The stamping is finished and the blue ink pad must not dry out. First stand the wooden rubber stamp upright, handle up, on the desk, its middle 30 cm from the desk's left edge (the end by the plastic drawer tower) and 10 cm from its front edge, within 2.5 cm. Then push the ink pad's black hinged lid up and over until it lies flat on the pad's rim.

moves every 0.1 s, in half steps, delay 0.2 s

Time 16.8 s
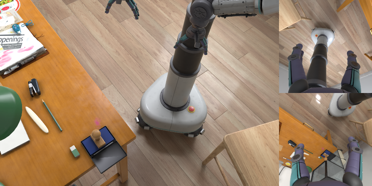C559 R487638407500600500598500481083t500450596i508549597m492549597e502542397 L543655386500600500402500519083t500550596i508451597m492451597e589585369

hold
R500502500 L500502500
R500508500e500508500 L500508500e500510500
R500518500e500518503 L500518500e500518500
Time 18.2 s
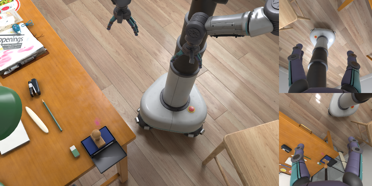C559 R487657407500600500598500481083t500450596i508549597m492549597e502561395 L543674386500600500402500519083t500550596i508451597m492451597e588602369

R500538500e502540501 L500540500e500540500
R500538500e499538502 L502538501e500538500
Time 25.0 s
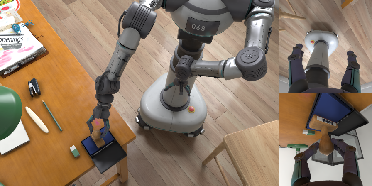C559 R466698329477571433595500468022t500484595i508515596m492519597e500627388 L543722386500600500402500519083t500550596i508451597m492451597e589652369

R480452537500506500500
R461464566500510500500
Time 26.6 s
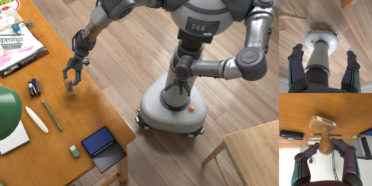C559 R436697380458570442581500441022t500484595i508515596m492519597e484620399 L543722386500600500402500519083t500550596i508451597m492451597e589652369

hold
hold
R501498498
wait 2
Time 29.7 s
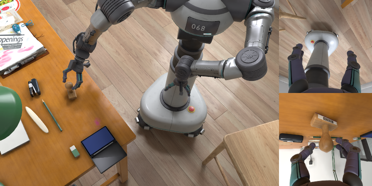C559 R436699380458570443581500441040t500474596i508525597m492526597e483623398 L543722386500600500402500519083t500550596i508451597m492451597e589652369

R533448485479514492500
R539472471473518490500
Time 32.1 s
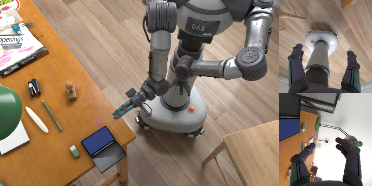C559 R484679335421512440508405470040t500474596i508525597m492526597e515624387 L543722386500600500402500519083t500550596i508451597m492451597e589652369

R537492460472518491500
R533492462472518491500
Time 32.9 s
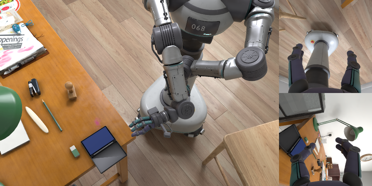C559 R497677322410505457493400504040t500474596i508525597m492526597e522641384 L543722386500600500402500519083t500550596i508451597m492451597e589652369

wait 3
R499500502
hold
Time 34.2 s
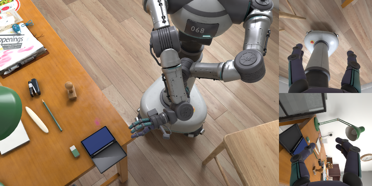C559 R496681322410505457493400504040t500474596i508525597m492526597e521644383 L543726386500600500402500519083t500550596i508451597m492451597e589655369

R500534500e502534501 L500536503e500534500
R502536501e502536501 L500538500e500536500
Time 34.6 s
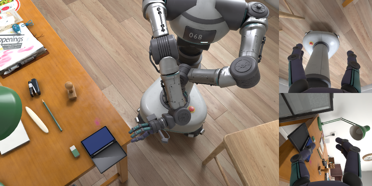C559 R496690322410505456493400504040t500474596i508525597m492526597e521654383 L543736386500600500402500519083t500550596i508451597m492451597e588664369

R500534500e500536500 L500536500e500536500
R500534500e500536500 L500534500e500536500
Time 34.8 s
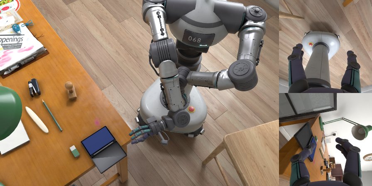C559 R496695322410505456493400504040t500474596i508525597m492526597e521658383 L543740386500600500402500519083t500550596i508451597m492451597e588668369

R500536500e500536500 L500534500e501536498
R500542500e500542500 L500540500e500542500
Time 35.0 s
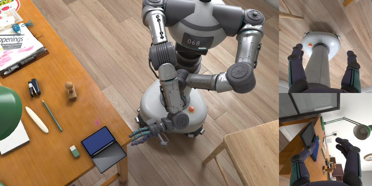C559 R496698322410505456493400504040t500474596i508525597m492526597e521662383 L543744386500600500402500519083t500550596i508451597m492451597e588672369

R500540500e500540500 L500540500e500540500
R500536500e500536500 L500536500e500536500
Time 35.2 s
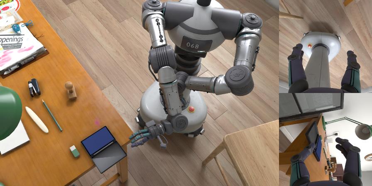C559 R496703322410505456493400504040t500474596i508525597m492526597e521666383 L543748386500600500402500519083t500550596i508451597m492451597e588676369

R500530500e500532500 L500532500e500532500
R500528500e500530500 L500530500e501532498
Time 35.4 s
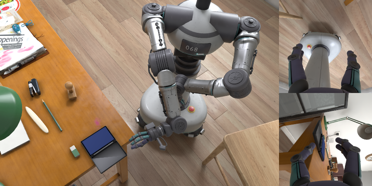C559 R496707322410505456493400504040t500474596i508525597m492526597e521671383 L543753386500600500402500519083t500550596i508451597m492451597e588681369

R499522502e499524502 L500524500e502528497
R500512503 Le501514498
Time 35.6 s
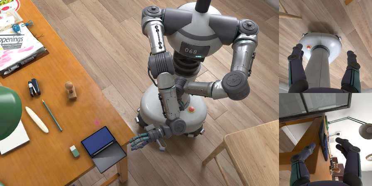C559 R496711322410505456493400504040t500474596i508525597m492526597e521674383 L543756386500600500402500519083t500550596i508451597m492451597e588684369

hold
R500500500
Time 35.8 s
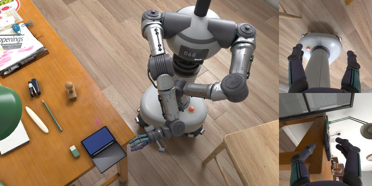C559 R496713322410505456493400504040t500474596i508525597m492526597e521677383 L543759386500600500402500519083t500550596i508451597m492451597e588688369

hold
hold
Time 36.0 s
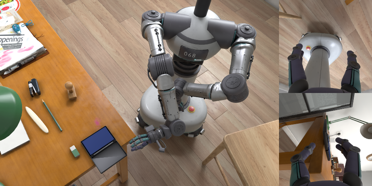C559 R496713322410505456493400504040t500474596i508525597m492526597e521677383 L543758386500600500402500519083t500550596i508451597m492451597e588688368

R492500494501500498500t500501500i500499500m500499500
R483500485502502497500t500504500i500495500m500495500
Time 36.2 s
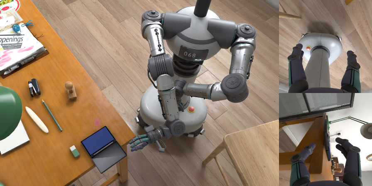C559 R496713322410505456493400504040t500474596i508525597m492526597e521677383 L543758386500600500402500519083t500550596i508451597m492451597e588688369

R475500484t500505500
R471502486t500505500i500495500m500495500
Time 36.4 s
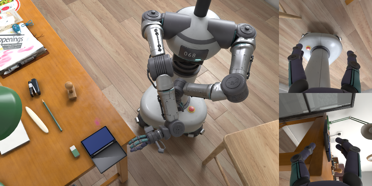C559 R495713321410506457492400504039t500474596i508524597m492525597e521678383 L543758386500600500402500519083t500550596i508451597m492451597e588688369

R471504486t500505500i500494500m500495500
R474504488t500505500i500494500m500495500
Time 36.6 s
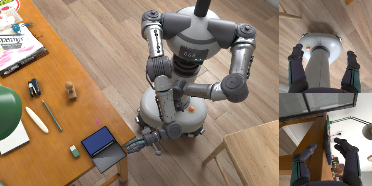C559 R492713320410507457491400503033t500478596i508521597m492522597e520680383 L543758386500600500402500519083t500550596i508451597m492451597e588688369

R480504490t500505500i500494500m500495500
R486504495t500505500i500494500m500495500
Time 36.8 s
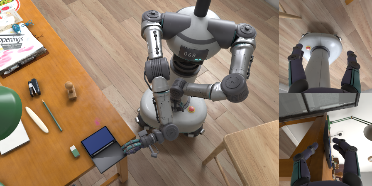C559 R489714318410507457491400503027t500480596i508518597m492519597e518682383 L543758386500600500402500519083t500550596i508451597m492451597e588688369

R494502498t500505500i500494500m500495500
Rt500505500i500494500m500495500
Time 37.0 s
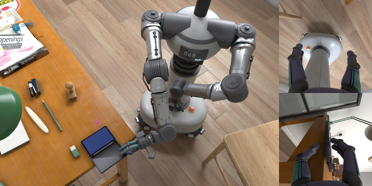C559 R487714317410507457491400503021t500483596i508515597m492516597e517683383 L543758386500600500402500519083t500550596i508451597m492451597e588688369

Rt500505500i500494500m500495500
Rt500505500i500494500m500495500
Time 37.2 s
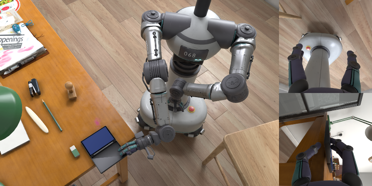C559 R486714317410507457491400503015t500486596i508511597m492514597e517684383 L543758386500600500402500519083t500550596i508451597m492451597e588688369

Rt500505500i500494500m500495500
Rt500505500i500494499m500495500
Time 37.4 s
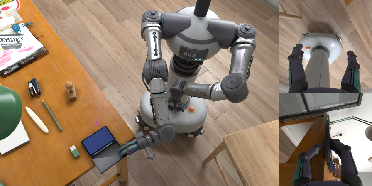C559 R486714317410507457491400503009t500489596i508508597m492511597e517684383 L543758386500600500402500519083t500550596i508451597m492451597e588688369

Rt500505500m500495500
R500498500t500500499i500498499m500494500
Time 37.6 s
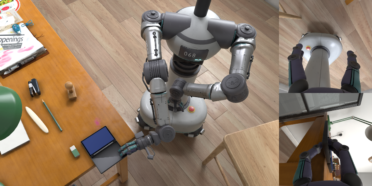C559 R487714317410507457491400503004t500492596i508505598m492508597e517684383 L543758386500600500402500519083t500550596i508451597m492451597e588688369

R500494500495500496500t500505498i500495498m500497499
R500492500490500493500t500512494i500489495m500493496
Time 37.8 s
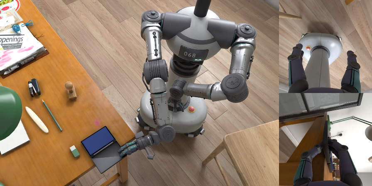C559 R487714317410507457491400503002t500493597i508505598m492506597e517684383 L543758386500600500402500519083t500550596i508451597m492451597e588688369

R500488500484500488500t500519489i500485492m500489493
R499486502477500483500t500520488i500484491m500487493
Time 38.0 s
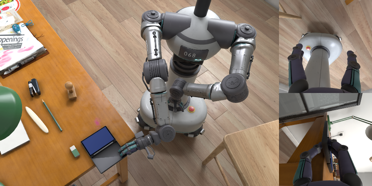C559 R487714317410507457489401506001t500492596i508504597m492505597e517683383 L543758386500600500402500519083t500550596i508451597m492451597e588688369

R498484503473500480500
R498482503471500479500
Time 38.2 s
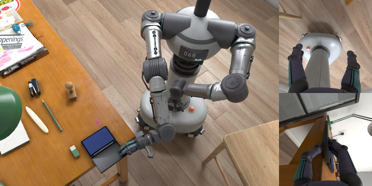C559 R487712317410509456484402513000t500494596i508504597m492504596e516682383 L543758386500600500402500519083t500550596i508451597m492451597e588688369

R499482504469500478500
R496484505469500478500
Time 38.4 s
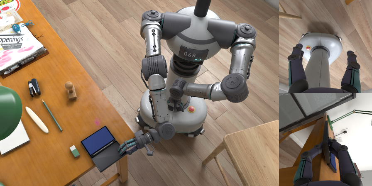C559 R486711317411511455477405523000t500494596i508504597m492504596e515678383 L543758386500600500402500519083t500550596i508451597m492451597e588688369

R495484506469500478500
R494484508469500478500
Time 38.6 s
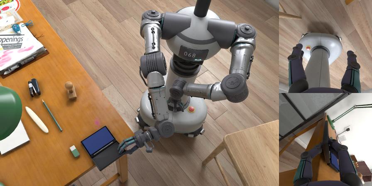C559 R486709318412513454469411534000t500494596i508504597m492504596e514675383 L543758386500600500402500519083t500550596i508451597m492451597e588688369

R494484508469500478500
R494484508469500478500
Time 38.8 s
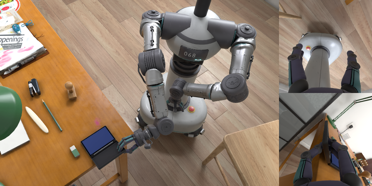C559 R486707318413515452461419544000t500494596i508504597m492504596e512671384 L543758386500600500402500519083t500550596i508451597m492451597e588688369

R493484510469500478500
R492486511469500478500 L502500501
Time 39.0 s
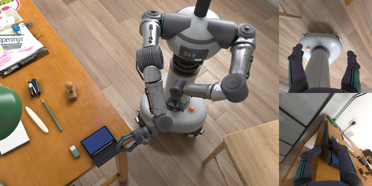C559 R485706319415517450455428553000t500494596i508504597m492504596e510668385 L543758386500600500402500519083t500550596i508451597m492451597e588688369

R492488511469500478500
R493488512469500478500 L500500500
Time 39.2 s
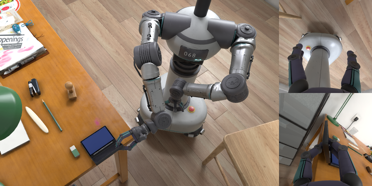C559 R484704320416518448449439561000t500494596i508504597m492504596e508665386 L543758386500600500402500519083t500550596i508451597m492451597e588688369

R493488512469500478500
R491490513469500478500
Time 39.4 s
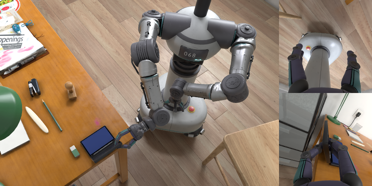C559 R483703321418519446444451567000t500494596i508504597m492504596e506662387 L543758386500600500402500519083t500550596i508451597m492451597e588688369

R489494515469500478500
R489494515469500478500
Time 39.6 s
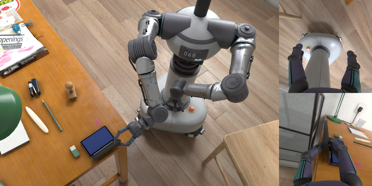C559 R483702323420520444440464572000t500494596i508504597m492504596e504660388 L543758386500600500402500519083t500550596i508451597m492451597e588688369

R491494513469500478500
R491496513469502478500
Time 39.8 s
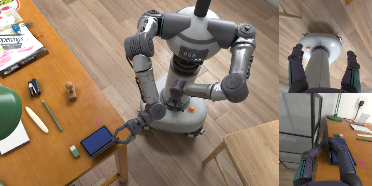C559 R481701324422520441438478575000t500494596i508504597m492504596e501658390 L543758386500600500402500519083t500550596i508451597m492451597e588688369

R489498515469502478500
R488498516469500478500
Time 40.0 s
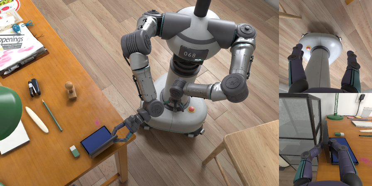C559 R480700325423520439437493577000t500494596i508504597m492504597e498657391 L543758386500600500402500519083t500550596i508451597m492451597e588688369

R488500516469500478500
R489502515469500478500
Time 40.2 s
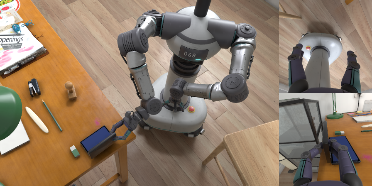C559 R479700327424519437437507578000t500494596i508504597m492504597e496656393 L543758386500600500402500519083t500550596i508451597m492451597e588688369

R489504515469500478500
R489506515469500478500
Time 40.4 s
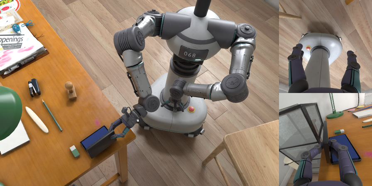C559 R478700329426518435439522576000t500494596i508504597m492504597e493656394 L543758386500600500402500519083t500550596i508451597m492451597e588688369

R489508515469500478500
R491508516469500478500
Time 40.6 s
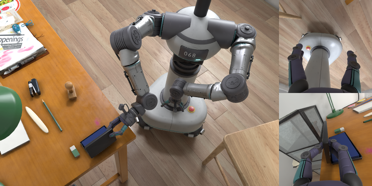C559 R477700330428516433441536572000t500494596i508504597m492504597e490656395 L543758386500600500402500519083t500550596i508451597m492451597e588688369

R491510516469500478500
R491512513471500479500
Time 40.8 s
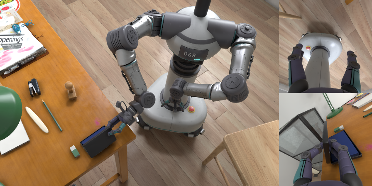C559 R476701332429514431445549567000t500494596i508504597m492504596e487657397 L543758386500600500402500519083t500550596i508451597m492451597e588688369

R492510511476500482500
R494508508481500486500
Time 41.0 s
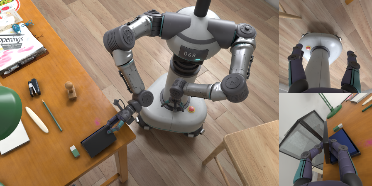C559 R475702333430512430450561561000t500494596i508504597m492504596e484658398 L543758386500600500402500519083t500550596i508451597m492451597e588688369

R498504503489500492500
R499502502
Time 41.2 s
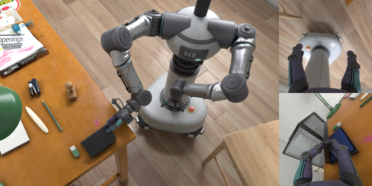C559 R474703334431510429454570555000t500494596i508504597m492504596e482660399 L543758386500600500402500519083t500550596i508451597m492451597e588688369

hold
hold
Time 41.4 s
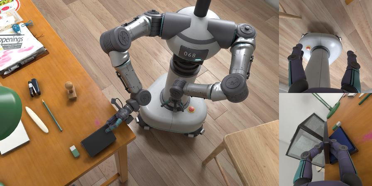C559 R474703335431510428456573552000t500494596i508504597m492504596e481661399 L543758386500600500402500519083t500550596i508451597m492451597e588688369

Rt500514492i500487493m500491495
Rt500505498i500495498m500497499
Rt500499500i500501500m500501500
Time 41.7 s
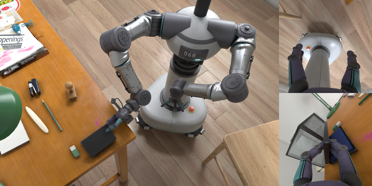C559 R473703335431510428456573553000t500493596i508505597m492504597e481661399 L543758386500600500402500519083t500550596i508451597m492451597e588688369

hold
Ri500501500m500501500
Rt500500499m500501500
Rt500497500i500503500m500503500
Rt500493500i500508499m500507500
Rt500490500i500510499m500510500
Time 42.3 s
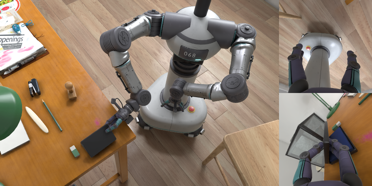C559 R473704335431510428456572553003t500492596i508506598m492506597e481661399 L543758386500600500402500519083t500550596i508451597m492451597e588688369

Rt500494500
hold
